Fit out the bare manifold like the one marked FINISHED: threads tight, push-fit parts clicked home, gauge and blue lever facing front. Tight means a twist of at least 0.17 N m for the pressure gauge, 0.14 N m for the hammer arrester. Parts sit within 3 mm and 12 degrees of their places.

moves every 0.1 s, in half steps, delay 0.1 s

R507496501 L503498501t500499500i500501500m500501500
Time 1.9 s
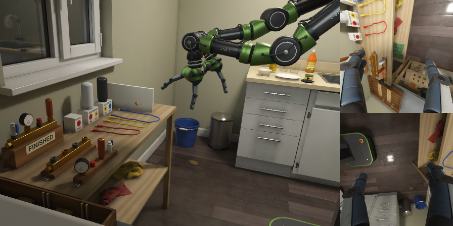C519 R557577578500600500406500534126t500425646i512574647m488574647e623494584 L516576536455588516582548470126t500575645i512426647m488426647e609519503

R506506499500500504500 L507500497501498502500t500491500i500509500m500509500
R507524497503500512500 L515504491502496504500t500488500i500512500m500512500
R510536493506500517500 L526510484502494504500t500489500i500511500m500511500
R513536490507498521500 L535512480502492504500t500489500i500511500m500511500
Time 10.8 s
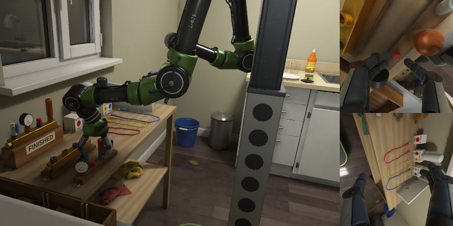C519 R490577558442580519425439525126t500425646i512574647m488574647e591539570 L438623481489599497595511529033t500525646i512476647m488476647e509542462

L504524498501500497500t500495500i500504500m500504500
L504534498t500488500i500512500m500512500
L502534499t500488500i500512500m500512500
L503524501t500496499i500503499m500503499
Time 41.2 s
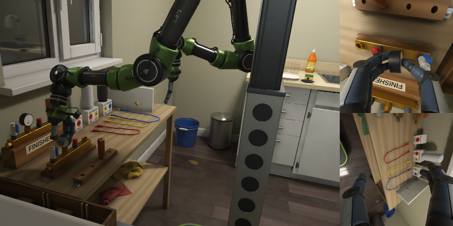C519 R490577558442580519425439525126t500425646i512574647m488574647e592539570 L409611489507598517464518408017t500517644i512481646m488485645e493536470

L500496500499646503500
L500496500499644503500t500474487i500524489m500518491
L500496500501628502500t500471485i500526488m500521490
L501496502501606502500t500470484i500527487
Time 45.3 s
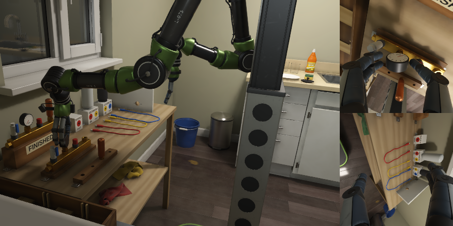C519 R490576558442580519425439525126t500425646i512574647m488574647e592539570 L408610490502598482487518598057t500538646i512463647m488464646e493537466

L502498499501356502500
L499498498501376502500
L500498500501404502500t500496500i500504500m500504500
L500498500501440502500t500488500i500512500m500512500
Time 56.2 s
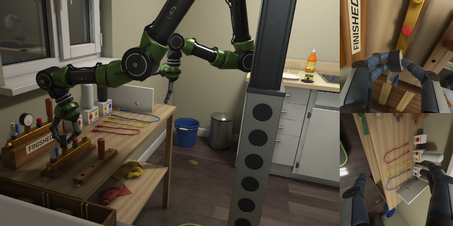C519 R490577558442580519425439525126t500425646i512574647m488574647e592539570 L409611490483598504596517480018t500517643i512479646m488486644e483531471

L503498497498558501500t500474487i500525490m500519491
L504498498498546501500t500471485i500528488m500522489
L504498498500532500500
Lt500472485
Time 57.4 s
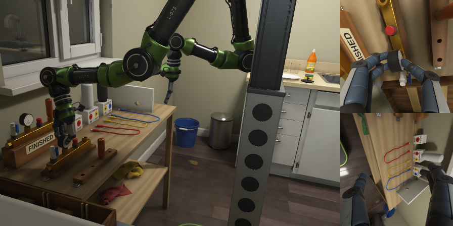C519 R490577558442580519425439525126t500425646i512574647m488574647e592539570 L409611490487599512574517435018t500517643i512477647m488486644e484532472

hold
L502498499501508502500
hold
hold
hold
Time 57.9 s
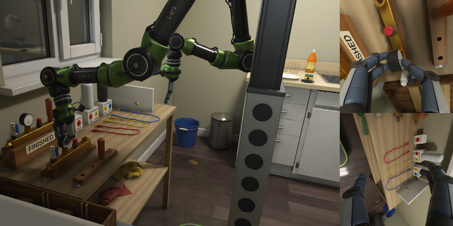C519 R490577558442580519425439525126t500425646i512574647m488574647e592539570 L409611490488599512572517433018t500517643i512476647m488486644e484532472

L502498499500496500500t500486494i500517494m500511495
L502498499500484500500t500501500i500501500m500501500
L503498501501476502500i500499500m500499500
L503498501499470503500i500500501m500501500
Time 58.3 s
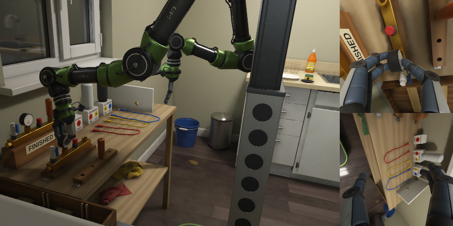C519 R490577558442580519425439525126t500425646i512574647m488574647e592539570 L409611490488599511576517437021t500518644i512476647m488485645e483531472

L503498501501468502500i500501500
L503498501500468500500t500500499i500499500m500500499
L503498501500476500500t500501500i500500499
L502496499t500503500i500498500m500498499
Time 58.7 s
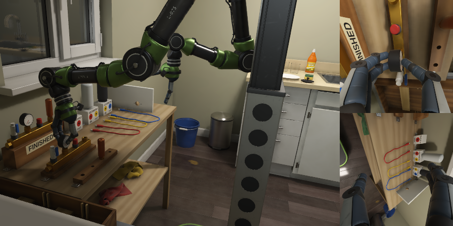C519 R490576558442580519425439525126t500425646i512574647m488574647e592539570 L409611490485599509586517452022t500519643i512476647m488483645e483531471

L504480498503494507500t500508502i500496500m500491501
L506462499507494515500t500508502m500488501
L524446504510474526500m500491502
L544438508511448533500t500504501m500496501
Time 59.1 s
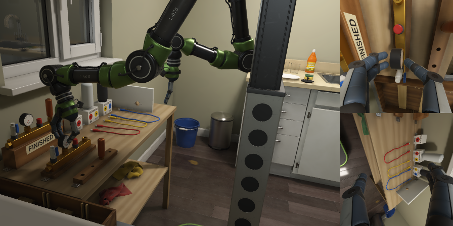C519 R490577558442580519425439525126t500425646i512574647m488574647e592539570 L409607490480598510587522457036t500526645i512472647m488474646e486533470

L566454514508418527500
L579474518504396514500
L587494521503382501500
L588504523502378495500
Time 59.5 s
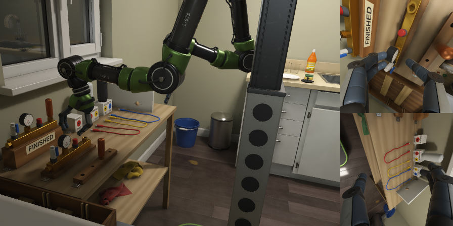C519 R490576558442579519425439525126t500425646i512574647m488574647e592539570 L419600492464593500593536500040t500529646i512472647m488472646e503540467

L587506521505376491500
L586506519508376490500
L585504516510382489500
L577506515513392490500
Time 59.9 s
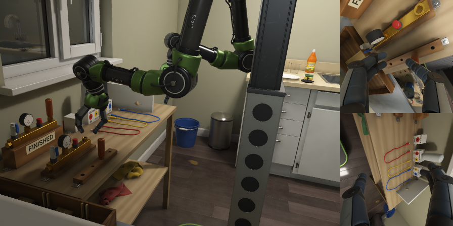C519 R490577558442580519425439525126t500425646i512574647m488574647e591539570 L433601495476595480573531561040t500529646i512472647m488472646e513542465

L558514511513418490500
L538522506514446491500
L519520502
hold
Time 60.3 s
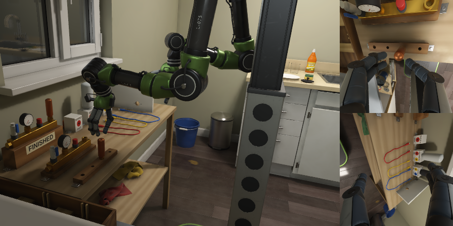C519 R490576558442580519425439525126t500425646i512574647m488574647e591539570 L442604496491597479540523589040t500529646i512472647m488472646e521543462

hold
hold
hold
L502504499502484499500
L502514499504468498500
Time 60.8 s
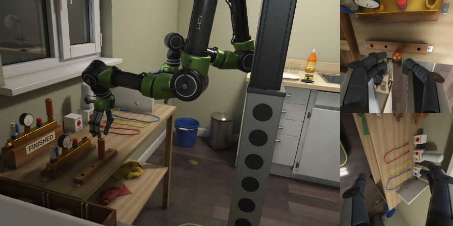C519 R490577558442580519425439525126t500425646i512574647m488574647e591539570 L443605497492598481538521590040t500529646i512472647m488472646e522544462

L501530497506458499500
L501544497504458500500
L502558499504470500500
L502564499t500495500i500505500m500504500
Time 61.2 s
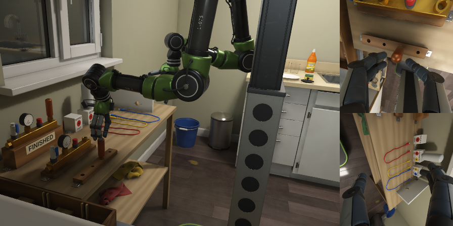C519 R490577558442580519425439525126t500425646i512574647m488574647e591539570 L443609496496598482520519596040t500529646i512472647m488472646e522544461

L502560499t500487500i500513500m500511500
L502552499m500511500
L502534499t500496499i500504499m500503500
Lt500486494i500511496m500510497
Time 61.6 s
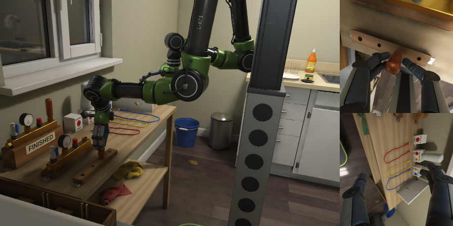C519 R490577558442580519425439525126t500425646i512574647m488574647e591539570 L442619496498598482513518598022t500519646i512480647m488480646e521544461

Lt500477488i500519492m500517493
Lt500476488i500521492m500520492
Lt500480491i500518493m500517494
Li500519493
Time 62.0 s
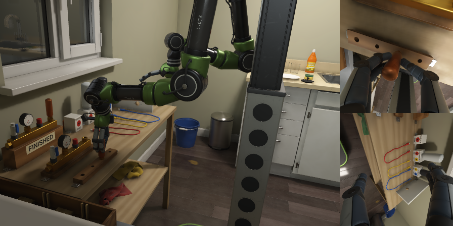C519 R490577558442580519425439525126t500425646i512574647m488574647e591539570 L442621496497598482513518598017t500516644i512482646m488482646e521544462

Lt500480491
Lm500517493
L502490499
L502476499
L497450503
L492426510
L474418530
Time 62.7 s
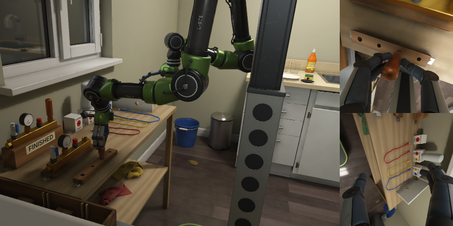C519 R490577558442580519425439525126t500425646i512574647m488574647e591539570 L442617497497598483513518598017t500516644i512482646m488482646e522544461

L450426554t500479490i500520492m500518493
L426446578t500476488i500522490m500521491
L411468594497500499500t500473486i500525489m500523490
L408482596t500472485i500526488m500524489
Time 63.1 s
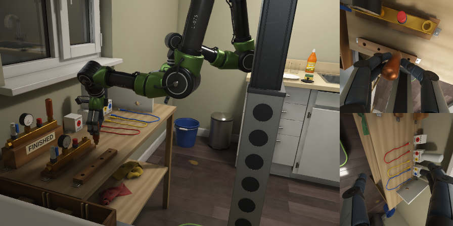C519 R490576558442580519425439525126t500425646i512574647m488574647e591539570 L434606506497598482513518598016t500516644i512482646m488482646e515543464

L417490587
L438498566
L462510542
L482514519
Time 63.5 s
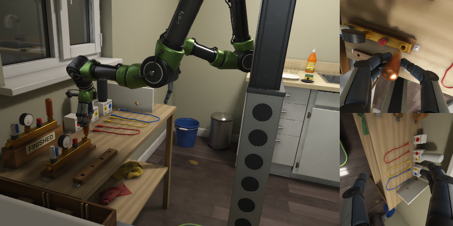C519 R490577559442580519425439525126t500425646i512574647m488574647e591539570 L421605519498598481513519597016t500516644i512483646m488482646e498538474

L494512507
hold
hold
hold
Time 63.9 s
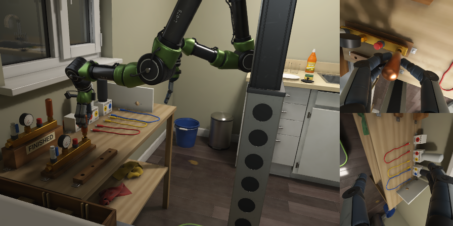C519 R490576558442580519425439525126t500425646i512574647m488574647e592539570 L419607521498598481513519597016t500516644i512483646m488482646e495536476

hold
L500502500501500502500
L498506501503500503500
L498512501
L500514500
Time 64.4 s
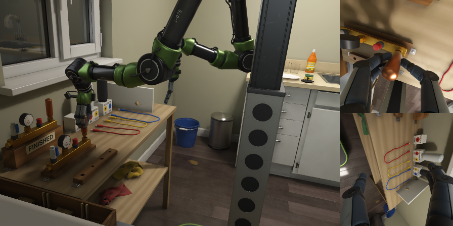C519 R490577558442580519425439525126t500425646i512574647m488574647e592539570 L419608521497598482513518598016t500516644i512483646m488482646e495536476

L500514500
L500514500
L502510499500504500500
L500508500500512500500
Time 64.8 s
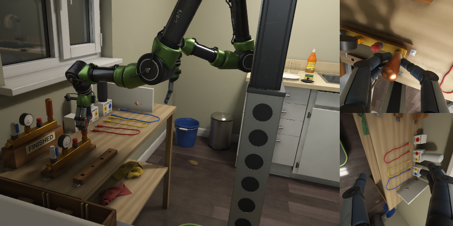C519 R490576558442580519425439525126t500425646i512574647m488574647e592539570 L419610521497598483513518598016t500515643i512482646m488482645e494536476

L502506499500528500500t500473486m500525488
L502506499500546500500
L504506498500572500500
L504506498500594500500
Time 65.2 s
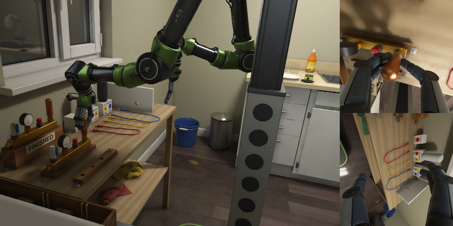C519 R490577558442580519425439525126t500425646i512574647m488574647e591539570 L419610521493598483529518594016t500515643i512482646m488482645e493535476

L505506497500618500500
L505506496500634500500
L505506496499644498500
L504506494499646498500
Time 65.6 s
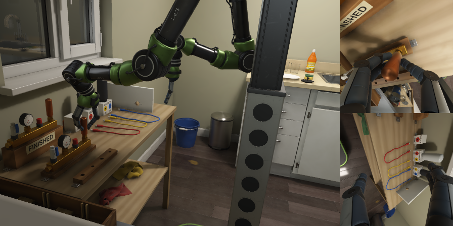C519 R490576558442579519425439525126t500425646i512574647m488574647e591539570 L420610521484598491580519557016t500516643i512483646m488483645e490534478

L504506494499648498500
L501506493499648498500t500472485i500527487m500526488
L501506493497648499500
L499506494497648499500
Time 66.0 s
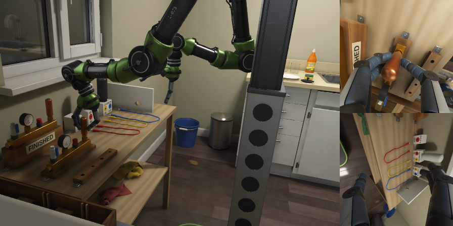C519 R490576558442579519425439525126t500425646i512574647m488574647e591539570 L420610520482598505596519480016t500516643i512483646m488483645e487531481

L497506495497650499500
L497506495497650499500
L496506495498650501500
L497508497498650501500
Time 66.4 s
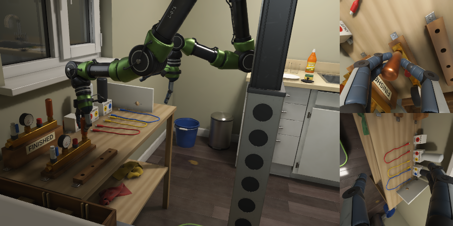C519 R490576558442580519425439525126t500425646i512574647m488574647e591539570 L419610519492598517550519415016t500516643i512483646m488483645e487531483

L495506498496650502500
L496506500496650502500
L496506500499648503500
L496508502499648503500
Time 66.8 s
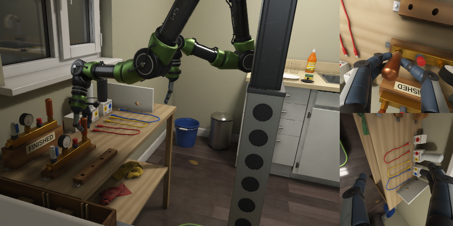C519 R490576558442580519425439525126t500425646i512574647m488574647e591539570 L418610519506598517470518406016t500516643i512483646m488483645e491533482

L497508503499648503500
L497508503499650503500
L498508505499650503500
L498508505499646503500
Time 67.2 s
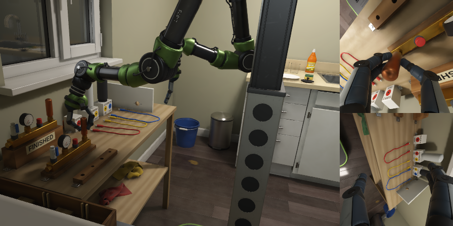C519 R490576558442580519425439525126t500425646i512574647m488574647e591539570 L418610520517598507410518460016t500516643i512483646m488483645e496536479

L500506504499630503500
L500506504501606502500
L501506502501570502500
Lm500527487
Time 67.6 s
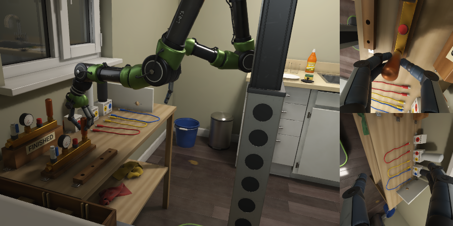C519 R490576558442580519425439525126t500425646i512574647m488574647e591539570 L418610521517598494405518527016t500516643i512483646m488483645e498537477

hold
hold
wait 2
Lt500485494i500515495m500514495
L499506498500498500500t500501500i500501500m500501500
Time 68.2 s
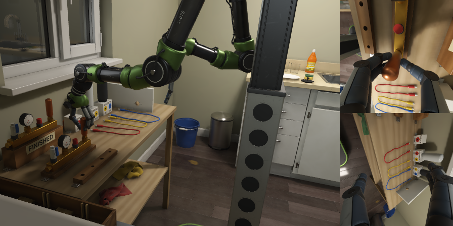C519 R490576558442580519425439525126t500425646i512574647m488574647e591539570 L418610521515599493408517536016t500516643i512483646m488483645e499537476

L499506498500488500500t500502500i500499500m500499500
L501506497500474500500t500503500i500498500m500498500
L500506496500448500500t500503500i500497500m500498500
L502502495500420500500t500507501i500495500m500495500
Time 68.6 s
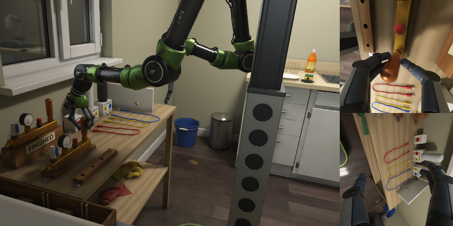C519 R490577558442580519425439525126t500425646i512574647m488574647e591539570 L417611520516598494406517529022t500518644i512480646m488479646e499537476

L504498494500392500500t500507501i500494500m500494500
L506498493501372502500t500506501
L506498493501360502500t500504501m500498501
L504498494501354502500
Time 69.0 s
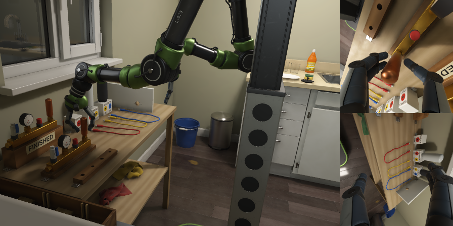C519 R490576558442580519425439525126t500425646i512574647m488574647e592539570 L418611520517598505406518470034t500525645i512474646m488473646e498537478

L504498494500352500500
L505498496498352501500
L507498497498352501500
L508498498498352501500
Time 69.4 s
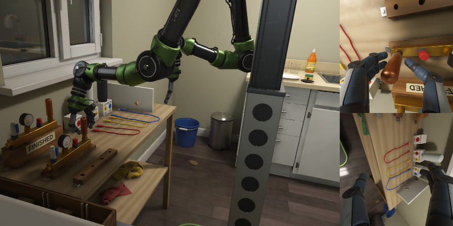C519 R490576558442580519425439525126t500425646i512574647m488574647e592539570 L419611519508598517459518411036t500527645i512473646m488473647e494534481

L508496498500352500500
L508498498499354498500
L507498501499354498500
L505498502501354497500
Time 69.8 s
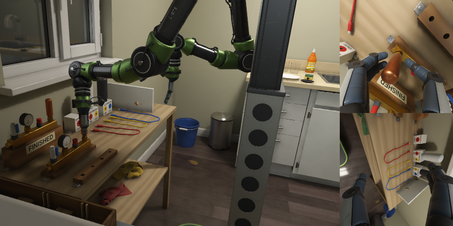C519 R490576558442580519425439525126t500425646i512574647m488574647e592539570 L419611520493598517539518410036t500527645i512473646m488473647e489532483

L504498505502352499500
L504498505502352499500
L504498505499352498500
L504498505501354497500
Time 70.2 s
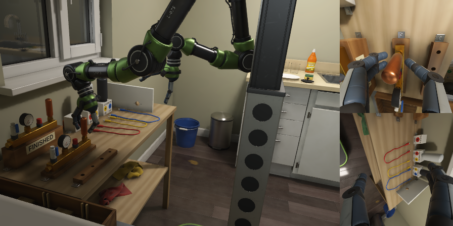C519 R490577558442580519425439525126t500425646i512574647m488574647e592539570 L419611521482598507593519469036t500527645i512473646m488473647e486531482

L502498504501352497500
L500498504502352499500
L497498503502352499500
L499498503502352499500
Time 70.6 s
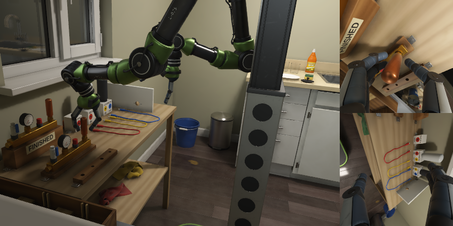C519 R490576558442580519425439525126t500425646i512574647m488574647e592539570 L419611521483598492586519548036t500527645i512473646m488473647e488532480

L497496503502352499500
L496498502502354499500
L496498500503354501500
L497498497503354501500
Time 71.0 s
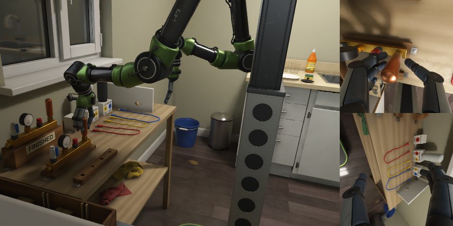C519 R490576558442580519425439525126t500425646i512574647m488574647e592539570 L418611521495598482522518596036t500527645i512473646m488473647e492535477

L497498497503352501500
L497498497503356501500t500496500i500503500m500505500
L497498499501378502500t500489500i500511500m500512500
L498498501501404502500i500511500m500511500
